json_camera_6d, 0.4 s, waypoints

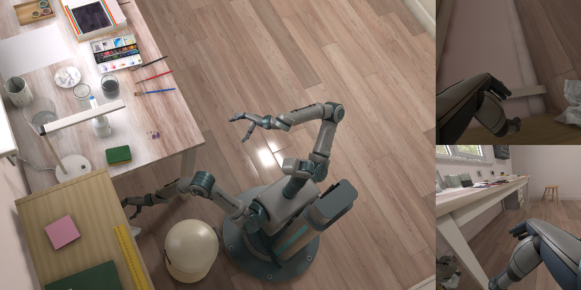R 88 -69 1992, -68 59 43, -51 -81 29, 93, tips 15 -10 122, 21 103 119, 4 105 123, -13 105 119, -28 101 98. L -453 339 2181, -54 82 21, 83 55 -1, 50, tips 15 -15 122, 21 -80 123, 4 -80 123, -12 -80 120, -27 -82 106. Camera 2404, 10 -43 -90
{"right": {"position": [0.088, -0.069, 1.992], "rotation": [-0.519, 0.019, -0.855, -0.512, -0.807, 0.293], "gripper": 0.093, "thumb": [0.015, -0.010, 0.122], "index": [0.021, 0.103, 0.119], "middle": [0.004, 0.105, 0.123], "ring": [-0.013, 0.105, 0.119], "little": [-0.028, 0.101, 0.098]}, "left": {"position": [-0.453, 0.339, 2.181], "rotation": [0.125, -0.172, 0.977, 0.834, 0.551, -0.010], "gripper": 0.050, "thumb": [0.015, -0.015, 0.122], "index": [0.021, -0.080, 0.123], "middle": [0.004, -0.080, 0.123], "ring": [-0.012, -0.080, 0.120], "little": [-0.027, -0.082, 0.106]}}

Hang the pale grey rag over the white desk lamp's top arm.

{"right": {"position": [0.088, -0.069, 1.992], "rotation": [-0.518, 0.019, -0.855, -0.513, -0.807, 0.293], "gripper": 0.093, "thumb": [0.015, -0.010, 0.122], "index": [0.021, 0.103, 0.119], "middle": [0.004, 0.105, 0.123], "ring": [-0.013, 0.105, 0.119], "little": [-0.028, 0.101, 0.098]}, "left": {"position": [-0.465, 0.431, 2.309], "rotation": [0.149, -0.169, 0.974, 0.887, 0.458, -0.056], "gripper": 0.050, "thumb": [0.015, -0.015, 0.122], "index": [0.021, -0.080, 0.123], "middle": [0.004, -0.080, 0.123], "ring": [-0.012, -0.080, 0.120], "little": [-0.027, -0.083, 0.107]}}
